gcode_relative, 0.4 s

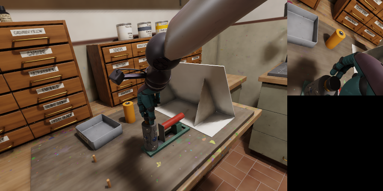R 492 57 1022, -1 1 -100, 95 -32 -1, 40, tips 15 19 124, 24 74 126, 6 74 125, -10 40 66, -21 39 60. Base. Camera 164 295 1266, 76 -53 -38, -61 -79 -11

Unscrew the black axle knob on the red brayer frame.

G91 G1 X0.6 Y-0.7 Z-0.1 A-0.2 B-0.2 C-44.5 S39.9
